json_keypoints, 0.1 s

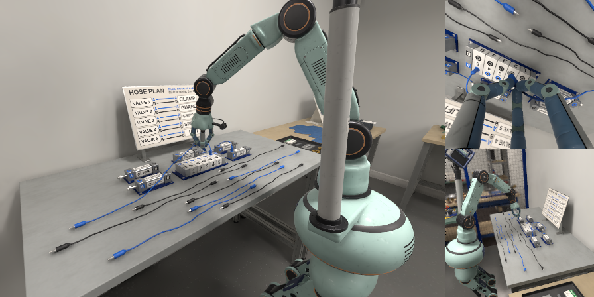R 447 209 1006, 19 -6 -98, 8 100 -5, 6, tips 0 -19 147, 7 -2 142, -6 -2 142. Base. Camera -249 714 1321, 69 -63 -36, -66 -75 3
{"arm": {"points": [424.1, 216.0, 1123.3, 446.4, 195.9, 1006.4, 448.5, 221.7, 1005.2], "thumb": [0.0, -19.1, 147.0], "index": [6.9, -2.0, 142.2], "middle": [-6.3, -1.6, 142.0]}, "base": [0.0, 0.0, 0.000]}

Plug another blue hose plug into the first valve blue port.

{"arm": {"points": [441.5, 200.6, 1137.4, 464.5, 197.7, 1018.8, 467.5, 225.7, 1022.1], "thumb": [0.0, -18.5, 146.5], "index": [-7.4, -4.6, 133.9], "middle": [7.7, -4.4, 133.7]}, "base": [-0.1, 0.1, 0.000]}
